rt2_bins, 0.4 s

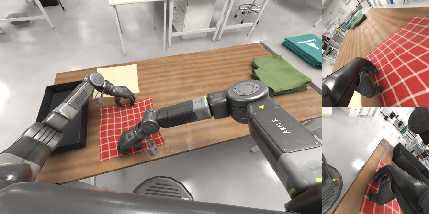R 259 159 15, 0 0 -100, -35 94 0, 40, tips 15 19 124, 21 74 125, 4 74 125, -13 75 122, -28 77 109. L 510 249 15, 1 0 -100, -35 94 0, 40, tips 14 -19 124, 21 -74 125, 4 -74 125, -13 -75 122, -28 -77 109. Base. Head 6 54. Camera 63 8 648, 58 6 -81, 10 -100 0

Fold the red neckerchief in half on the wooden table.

0 129 128 130 128 128 128 149 128 128 128 127 128 128 128 128 128 128 128 128 128 128 128 128 128 129 128 128 128 148 128 128 128 128 127 129 128 128 128 128 128 128 128 128 128 128 128 128 128 128
